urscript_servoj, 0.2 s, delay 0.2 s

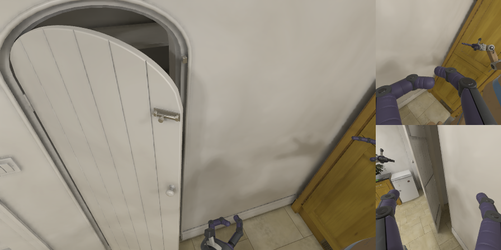R joints 12 58 20 109 -64 36 162, 396 -288 1370, 41 91 -10, 88 -42 -21, 126, tips 0 -74 146, 0 74 147. L joints 21 127 -78 120 60 53 -148, 280 384 1398, 57 -82 -12, -71 -55 44, 0, tips 0 1 145, 0 -13 114. Torso joints 732. Camera 39 647 2100, 67 -26 -70, -32 -95 4
servoj([0.2129, 1.0139, 0.3430, 1.8966, -1.1248, 0.6317, 2.8358]) # right
rq_move(0) # right
set_thumb([0.000, -0.074, 0.146]) # right
set_index([0.000, 0.074, 0.147]) # right
servoj([0.3734, 2.2125, -1.3662, 2.0941, 1.0397, 0.9206, -2.5826]) # left
rq_move(255) # left
set_thumb([0.000, 0.001, 0.145]) # left
set_index([0.000, -0.013, 0.114]) # left
set_torso([0.732])

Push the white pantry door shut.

servoj([0.4121, 2.1906, -1.3630, 2.0713, 1.0534, 0.9001, -2.4983]) # left
set_thumb([0.000, 0.001, 0.146]) # left
set_index([0.000, -0.012, 0.109]) # left
